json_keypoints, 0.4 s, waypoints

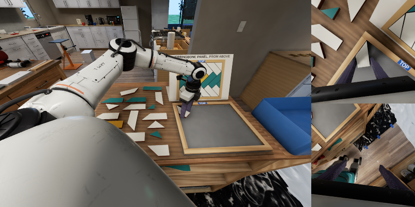R 299 -222 308, 0 0 -100, 0 -100 0, 128. L 550 243 38, 0 0 -100, 100 6 0, 57. Base. Head 46 42. Camera 128 60 493, 52 53 -67, 72 -70 0
{"right": {"points": [299.0, -222.5, 428.1, 299.2, -148.4, 308.2, 299.1, -296.4, 308.1]}, "left": {"points": [550.2, 242.8, 158.4, 589.0, 245.2, 38.5, 512.0, 240.4, 38.3]}, "base": [0.0, 0.0, 0.000], "head": [0.800, 0.733]}

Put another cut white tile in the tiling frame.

{"right": {"points": [299.1, -222.5, 428.1, 299.2, -148.4, 308.1, 299.1, -296.4, 308.0]}, "left": {"points": [547.7, 247.4, 178.2, 585.1, 248.7, 58.3, 511.0, 246.1, 58.1]}}
